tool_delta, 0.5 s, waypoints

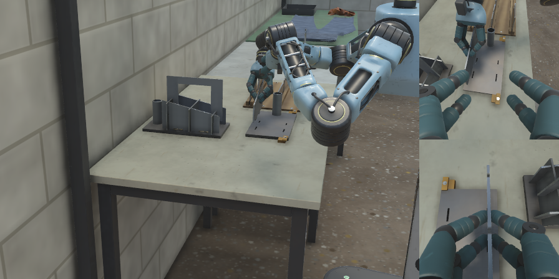R 174 496 1775, -16 81 -56, -97 -2 25, 0, tips 19 -7 130, 19 7 130, -19 7 130, -19 -7 130. L 215 370 1597, 9 64 76, 99 0 -11, 50, tips 18 33 131, 19 -33 131, -19 -33 131, -19 33 131. Base. Camera 597, 0 35 94, 100 -1 0

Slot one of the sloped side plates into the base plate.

R493499507500500500500t500522486i500465473m500465472r500534474 L500500500500500500501t500501500i500499500m500500500r500500500 B500500500
